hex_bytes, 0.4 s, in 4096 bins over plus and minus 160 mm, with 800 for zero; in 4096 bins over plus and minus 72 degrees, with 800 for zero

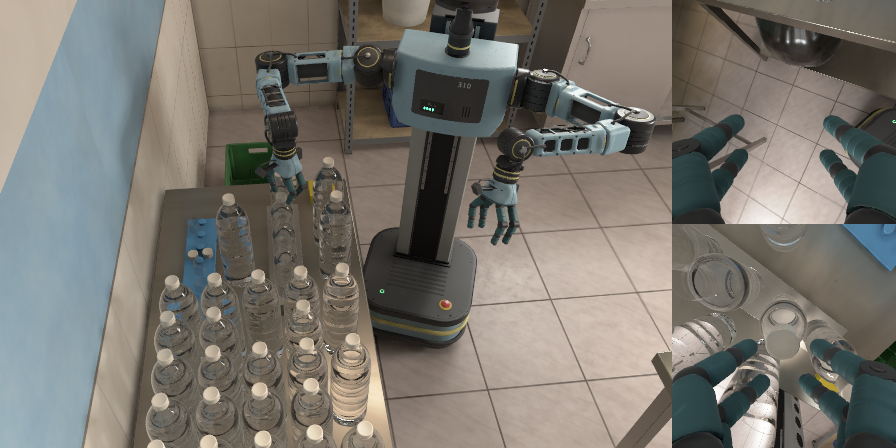R -118 1140 1213, 0 100 0, -67 0 75, 46, tips 19 -31 130, 19 31 131, -19 22 129, -19 -22 129. L 386 1077 1012, -17 91 -38, -46 27 85, 71, tips 19 43 131, 19 -44 131, -19 -44 131, -19 44 131. Base. Camera 1371, 1 72 69, 100 -1 0

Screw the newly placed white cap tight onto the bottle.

8368967F77FD7FA3CF9C77FF8208018007F08018008247FF8007EB8048008008008008008005F6800800800800800800800800800800800800800800800
